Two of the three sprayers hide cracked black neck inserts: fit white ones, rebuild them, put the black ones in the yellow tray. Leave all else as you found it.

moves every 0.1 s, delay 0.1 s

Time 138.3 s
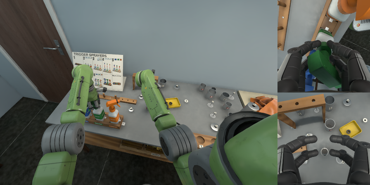C548 R522655395521582553593500463024t518479631i518520631m482521631r482479631e534607287 L436661364500600500521500402012t519514645i518486645m482486646r482513646e445601287 E478548

L500499498500553500500i502517492m502515493r502485493
L501498498500554500500t499490496i502517492m502515494r502485494
L500498498500554500500i502517492m502515494r502485494
L500499498500553500500i502517493m502515494r502485494
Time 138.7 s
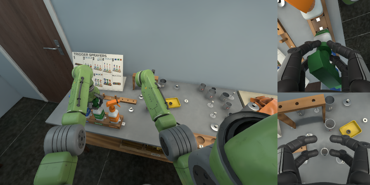C548 R522655395521582553593500463024t518479631i518520631m482521631r482479631e534607287 L436661364500600500447500415011t519514645i518486645m482486645r482513646e445604287 E478548

L500498498500553500500i502516493m502515494r502485494
L500498498500554500500i502516493m502515494r502485494
L500499498500554500500i502516493m502515494r502485494
L500499498500554500500i502516493m502515494r502485494
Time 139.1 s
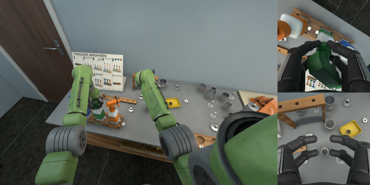C548 R522655395521582553593500463024t518479631i518520631m482521631r482479631e534607287 L436661364500600500401500484011t519514645i518486645m482487646r482514646e445606287 E478548

L500499498500554500500i502517493m502515494r502485494
L500499498500553500500i502516493m502515494r502485494
L500499498500553500500i502516493m502515494r502485494
L500499498500554500500i502516493m502515494r502485494
